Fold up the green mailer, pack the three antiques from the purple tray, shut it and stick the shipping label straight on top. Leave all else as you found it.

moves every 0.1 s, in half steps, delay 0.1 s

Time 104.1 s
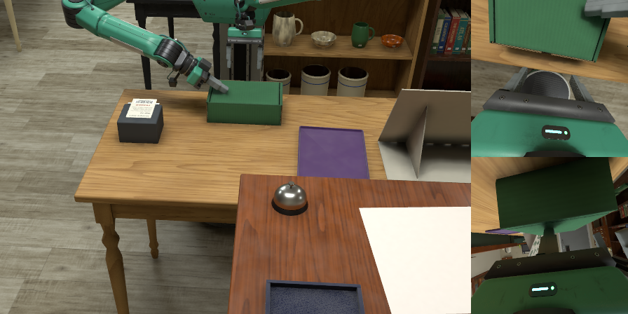C536 R494719646582557494507500600000e370670696 L507714678498597474400500507090e587629655

R497502501 L500500500500500500500
R481470503
R467436505
R472440503 L501498503
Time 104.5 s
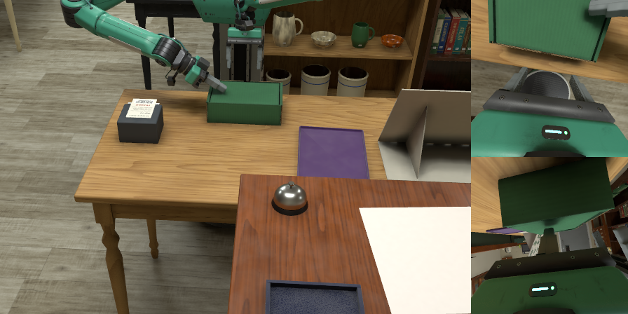C536 R491716645582557494507500600000e369670697 L507715678498597474400500507090e586629655

R491476505
hold
hold
hold
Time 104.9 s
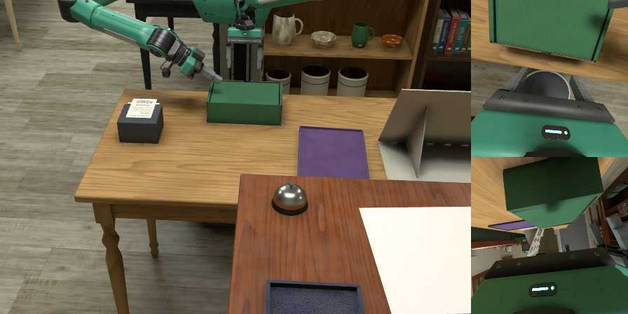C536 R489711646582557494507500600000e366666699 L507714678498597474400500507090e586629655

hold
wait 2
L499500502
hold
hold
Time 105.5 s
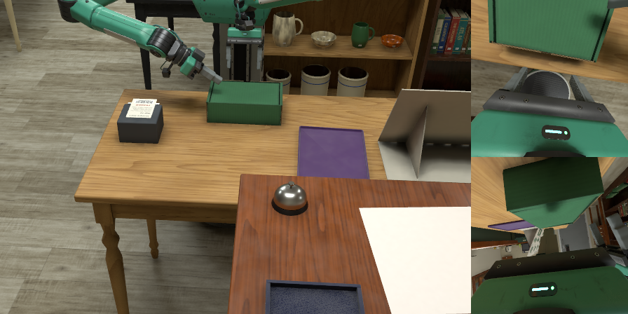C536 R489711646582557494507500600000e366666699 L507715678498597474400500507090e586629655

L501498503
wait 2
B499500500
B490502501
B476506501
B463509502
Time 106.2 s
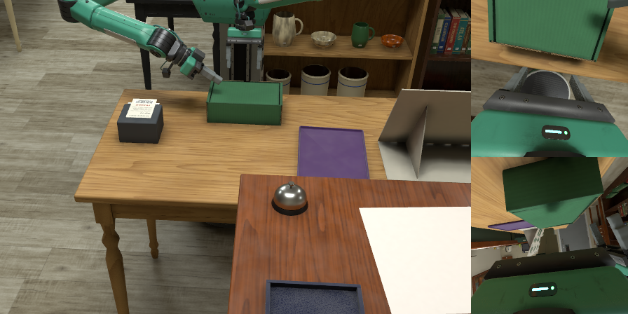C536 R489711646582557495507500600000e367666701 L507715678498597475400500507090e587629656

B457510502
B462508502
B475505501
hold
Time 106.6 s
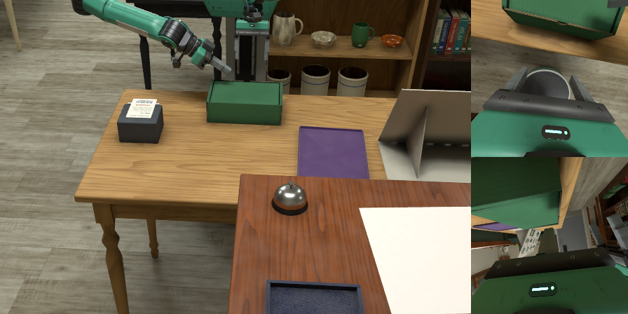C536 R497710663582557495506501600000e373666715 L514714696498596474400500506090e593629671

hold
hold
hold
R502492510
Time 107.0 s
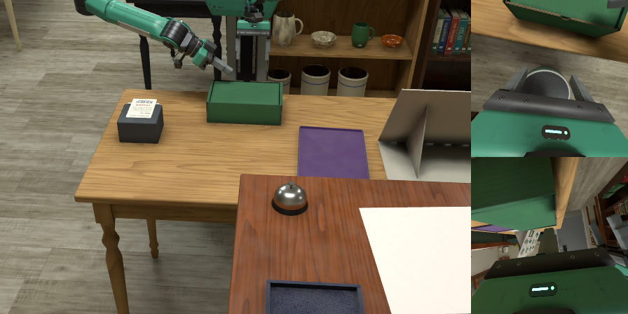C536 R497711663582557495506500600000e374667717 L514715695498597475400500506090e594629674

hold
hold
hold
hold
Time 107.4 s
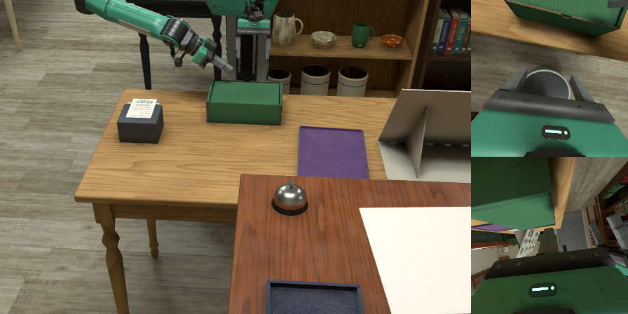C536 R497710664582557495506500600000e374666717 L515714697498597474400500506090e594629674

hold
R463486505486508516515 L517488466509500500500
R423472509473514530530 L533476427518500499500
R405462512468518536500 L541470409524500500500
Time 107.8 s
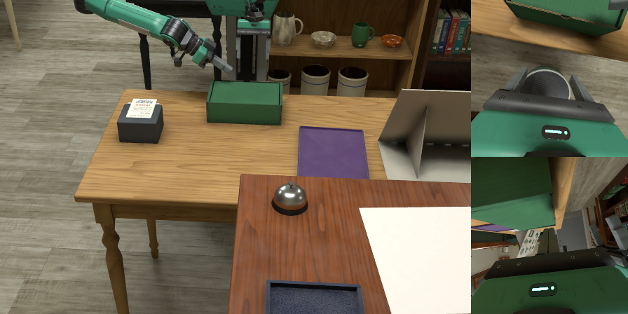C536 R494710664579560492508503600011e373663718 L516714694499597477400500506090e597629675

R405466512467518538515 L541472409525500498500
R405470505467518538500 L539474410523500497500
R403472502467518538505 L540478406522500499483e540510518
R404482494469518539500 L541484409522500499500e524510511
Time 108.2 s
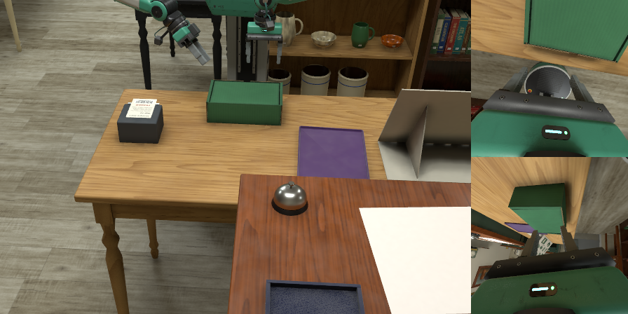C536 R474703666559573466516530594045e362646731 L524708675500600494400500506090e614630681

R406490484469518539500 L542492407523500497470
R408500470467520538500e486496527 L542498407523500497500
R408506461467520538500 L542502407523500497481
R410508457469520539500 L542504407522500499500
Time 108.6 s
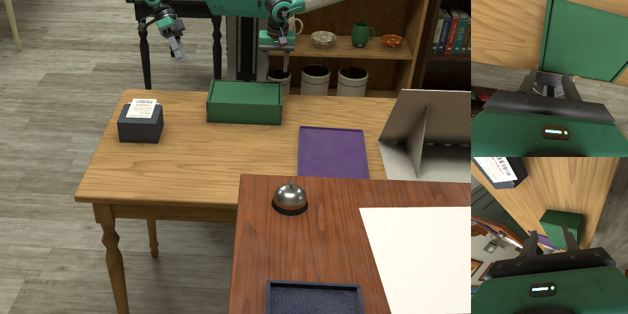C536 R455701662533575443516556582050e357643740 L533706655500599512400500506054e618633682

R410510457469520539500 L539502414521500498500
R407512458467520538500 L525500445512500499500
R413510460468518536500e497518501
R443506476480512524500e502512496 L501498503
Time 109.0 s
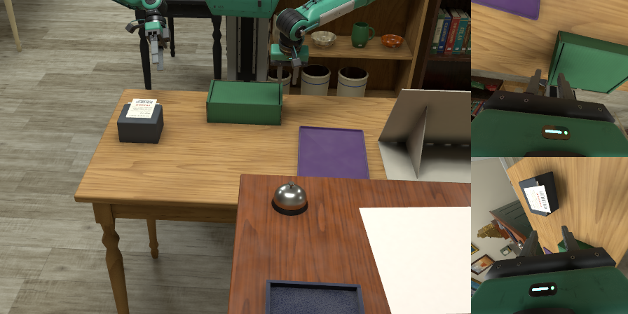C536 R436703653506564424508576565050e355646743 L540707638501596526400499506035e614638679

Re502504495 Le493494497
hold
hold
hold
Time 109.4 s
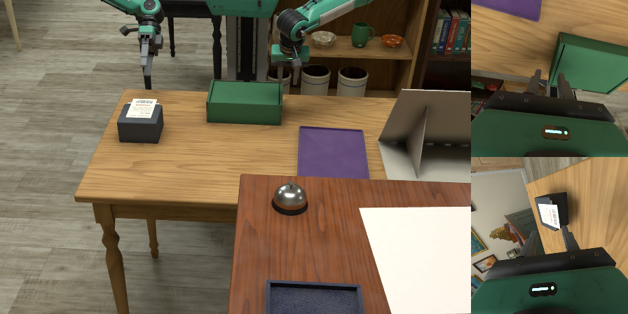C536 R429703649496557418503582557050e355647743 L540707638501597526400500506035e614637679

hold
hold
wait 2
R502524481
R500548461500498500497
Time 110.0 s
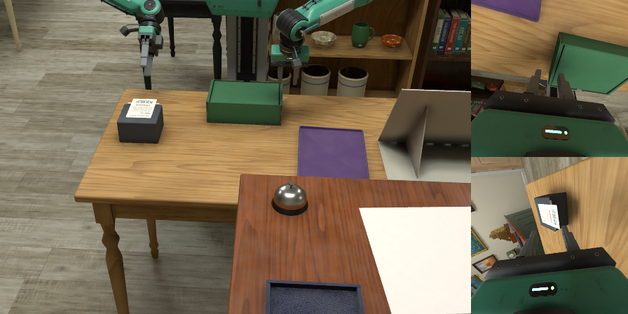C536 R429704649495558418503582557050e355648743 L540707638501597526400500506035e613637679

R501560450
R500556447
R500550447497498501493e525522459
R498544446498498499480 L501498503
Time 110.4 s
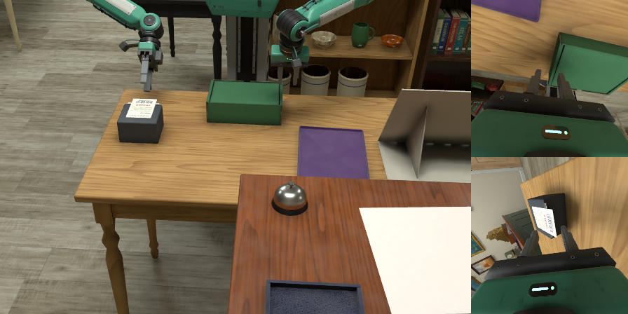C536 R429715639496558418503582558047e359653736 L540707638501597526400500506035e614637679

R499522464500500500500
R499500487500500500486
R501488498
R500484496500500500487
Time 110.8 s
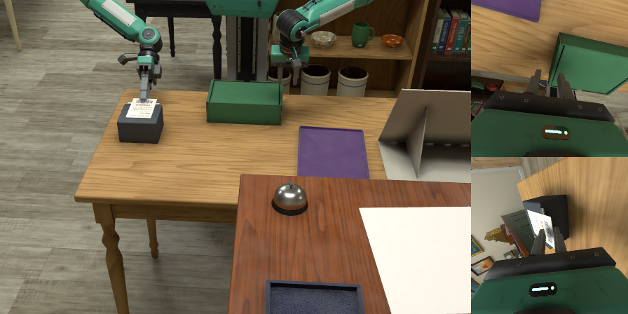C536 R429721632497558418503582558013e362655731 L540707638501597525400500506035e614637679

R500488496
R500498496
hold
R501502498500500500500
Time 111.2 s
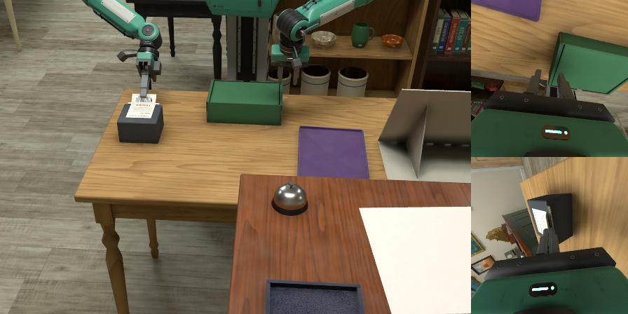C536 R429718631497557418503582557000e362654731 L540707638501597525400500506035e613637679

hold
hold
R505458509
R512416517e497452507
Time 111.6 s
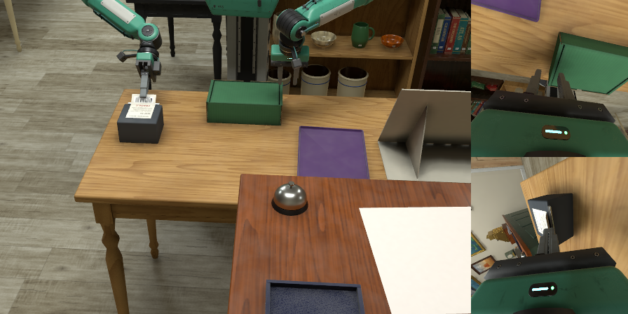C536 R429718631497557418503582557000e362654731 L540707638501597525400500506035e613637679

R534394517500502500500
R557408510
R579438509
R590462514e548476443
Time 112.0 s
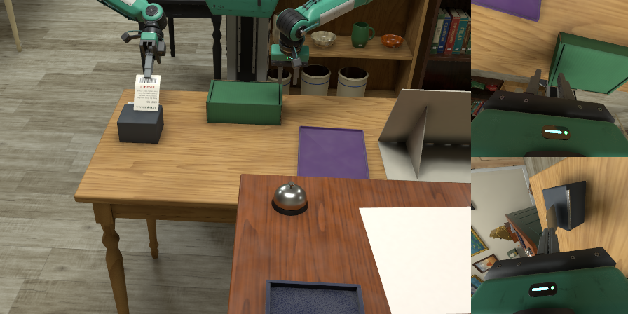C536 R435700633496557418503582557000e363645730 L540707639501597525400500506035e614637679

R601480524e556484435
R607492531500502500500e568494428
R608500533e572500427
R609502532e578500430
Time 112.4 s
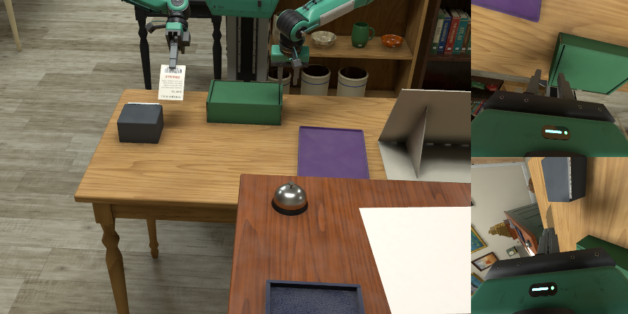C536 R455695637495557418503582557000e374641717 L540707638501597526400500506035e614637679

R610502532
R608500533
R608500533500502500500
R608500533
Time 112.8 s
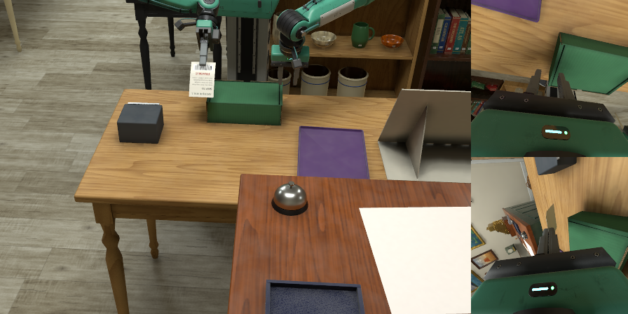C536 R478696644495557418504582557000e391642703 L540707638501597526400500506035e614637679

R608502533
R598500531e600502459
R563500522e568498476
R525498509e524504491
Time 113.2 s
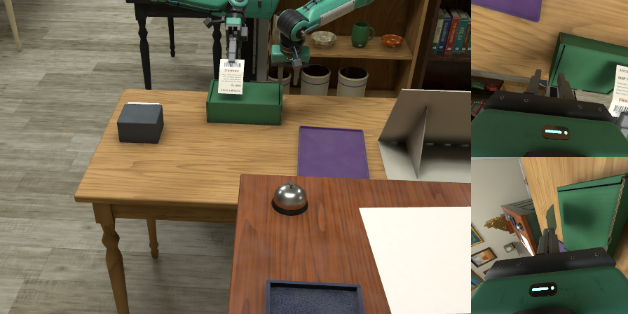C536 R500696651494557418504582557000e412643693 L540707638501597526400500506035e614637679

Re498508499
hold
hold
hold
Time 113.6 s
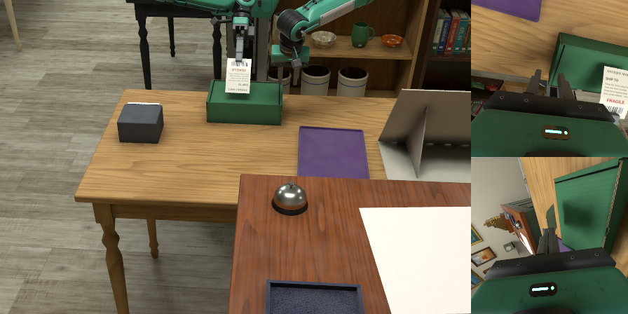C536 R503696651494557418504582557000e416643691 L540707638501597526400500506035e613637679

R498520504
R498542505
R498552514
R501546522 L493498501
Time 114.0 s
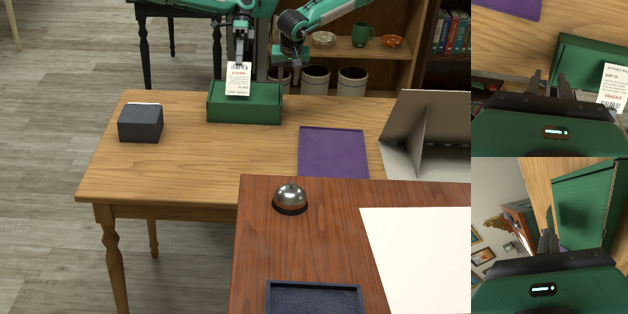C536 R503701652494557418504582557000e416646691 L540707638501597526400500506035e614637679

R501548527 L459504503
R500548524 L420512503
R498550519 L397516504501502498500
R498548514 L395516503e409506468
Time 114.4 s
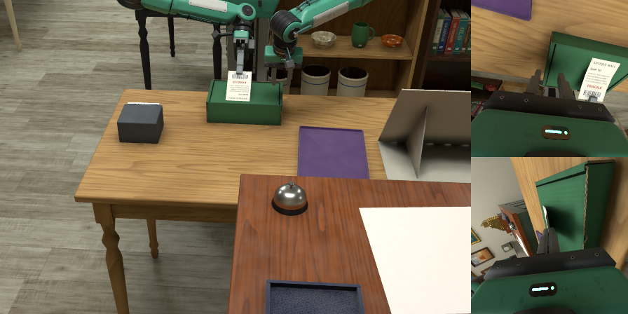C536 R503711656494557418504582557000e418653690 L533709638501597526400499506035e608638676

R499530508 L399514505
L402514504
L414528505
L437542502
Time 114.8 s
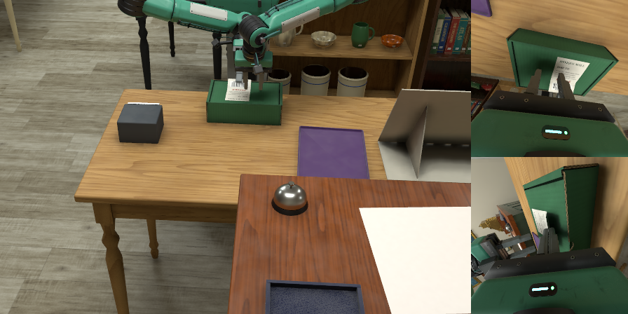C536 R503718658494557418504582557000e419657690 L511712639502596526400500507035e589640670

L466542502
R501498503500500500510 L488534503
R501496503500500500509 L499516502e492504499
R500494504500500500506 Le494500499
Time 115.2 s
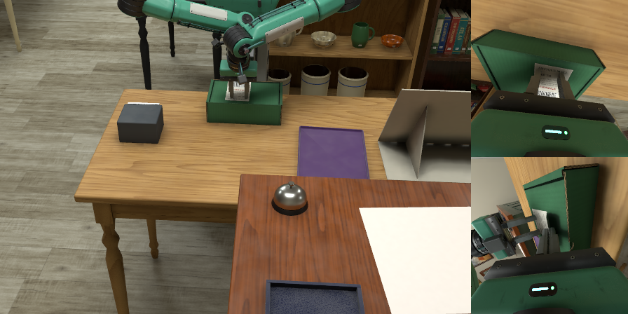C536 R503718657494557418504582557010e419657690 L502720639502597526400500507035e581645668

R500492504
R501490507
R502492521e505490498
R503494541e518478495
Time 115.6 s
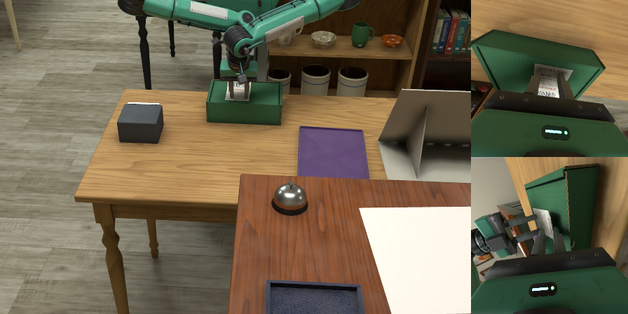C536 R503717658494557418504582557016e419657690 L502720639502597526400500507035e581644668

R505496553e527466493 Le496510498
R503496552e529462493
R500498533e521474496
Re509492500
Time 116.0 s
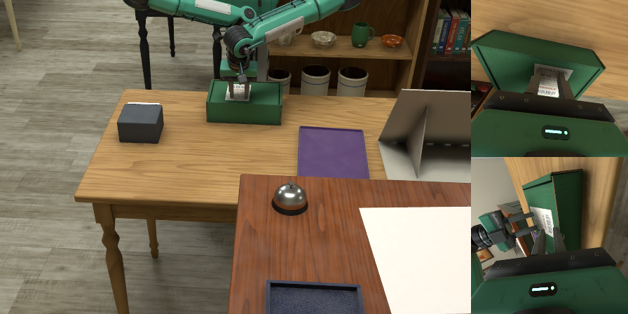C536 R504716667494557418504582557016e424650689 L502720639502597526400500507035e581644668

hold
hold
hold
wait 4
R460490510 L502490516
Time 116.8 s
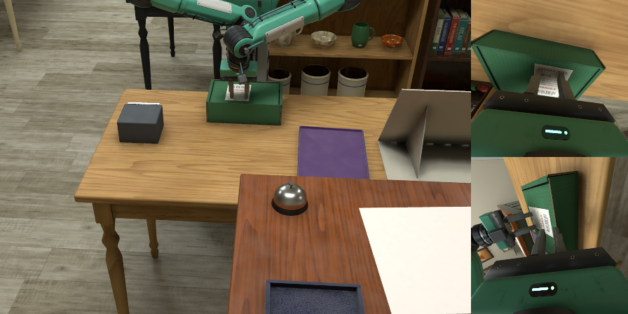C536 R504716669494557418504582557016e425649689 L502720639502597526400500507035e581644668

R423480520500500500513 L502474529
R401474519 L503480543
R401472510500500500524 L504500550
R404474498 L503520537e506504501
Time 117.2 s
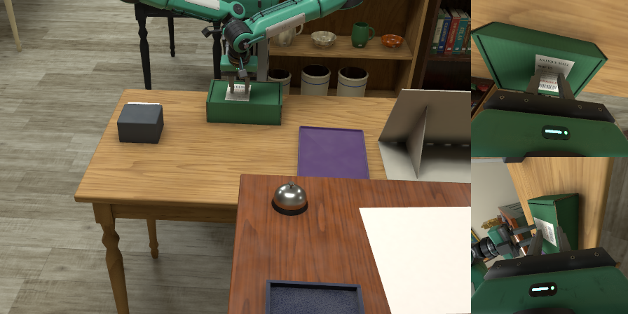C536 R491713671494557418504582557029e412646692 L503717643502597526400500507035e584642669

R403476491500500500517e396464560 L501524513
R401476490e396464569 L499516502
R403476491500500500517e402468576 L500504504
R402478489 L502488516
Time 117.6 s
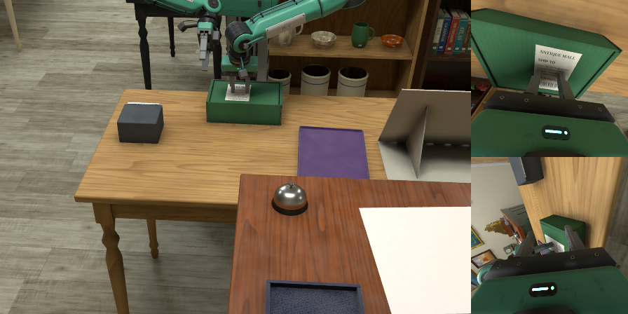C536 R471708670495557418504582557063e390638704 L503720648502597526400500507035e585642669

R408478489 L501472531
R444484497 L504480546
R479492502 L506502551
R500498500 L507522534
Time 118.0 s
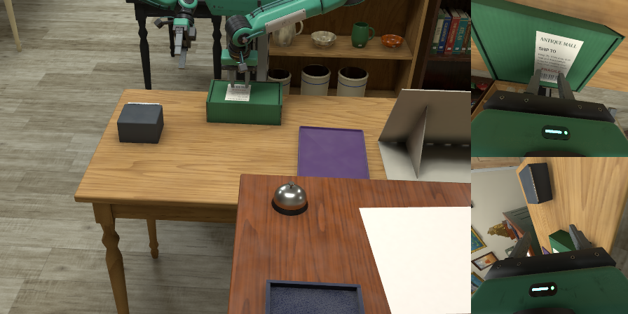C536 R454704668495557418504582557080e372634721 L503717653502597526400500507035e588640670

L503524512
L501516503
L501500503
L503472503
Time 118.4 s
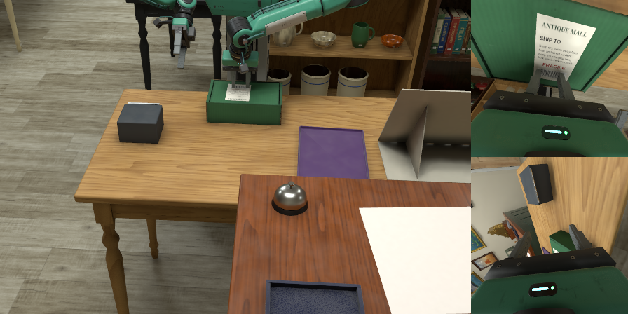C536 R453704667494557418504582557080e372634721 L504720657502597526400500507035e589642670

L508440506500502500514e508470506
L526428512e529458513
L545438522500500500519
L560450527
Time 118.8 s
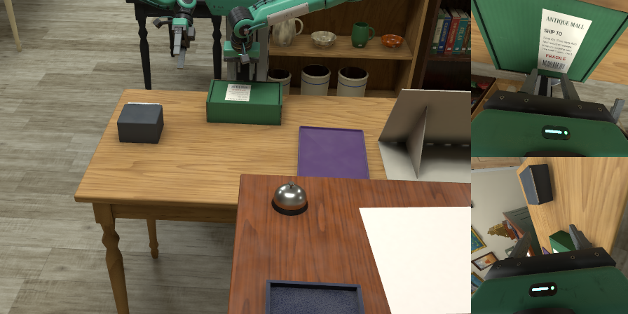C536 R453704667494557418504582557080e372635721 L506711658502597525400500508049e592636671

L568456529500500500516
L570458530
L566460530
L541474521
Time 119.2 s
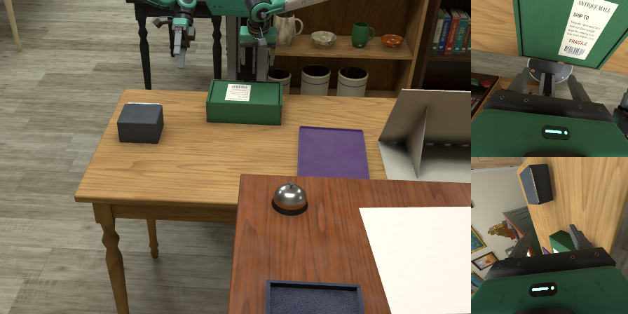C536 R453704667494557418504582557080e372635721 L519702664502597525400500507080e606632677

L516490509
hold
hold
hold
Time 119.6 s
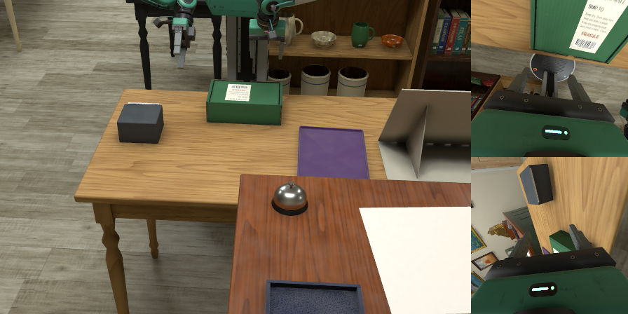C536 R453704667494557418504582557080e372635721 L524699666502597525400500508080e612631680

hold
R503496503
L502498501
hold
hold
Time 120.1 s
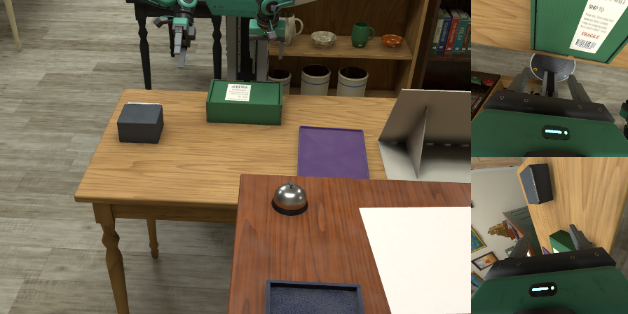C536 R454704668494557418504582557080e372634721 L525699666502597525400500508080e612631680

L501498503
hold
hold
hold
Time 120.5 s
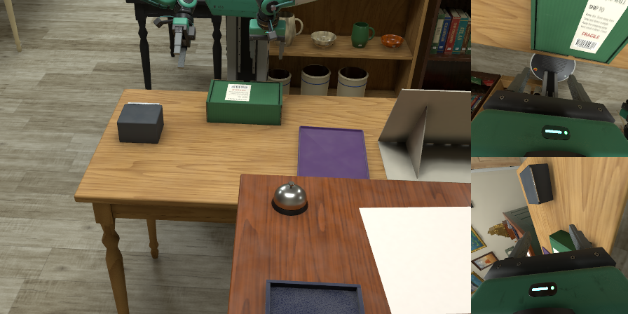C536 R454704668494557418504582557080e372634721 L525699666502597525400500508080e612631680

hold
hold
hold
hold
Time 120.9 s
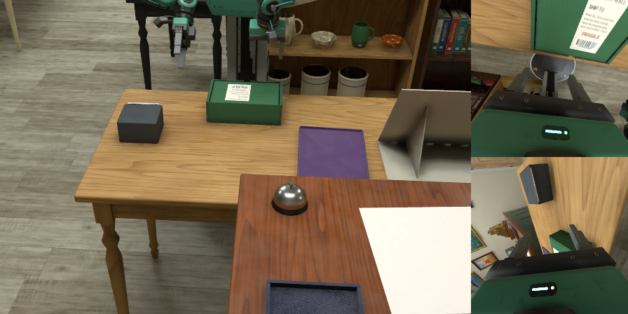C536 R454704668494557418504582557080e372634721 L525699666502597525400500508080e612631680

done
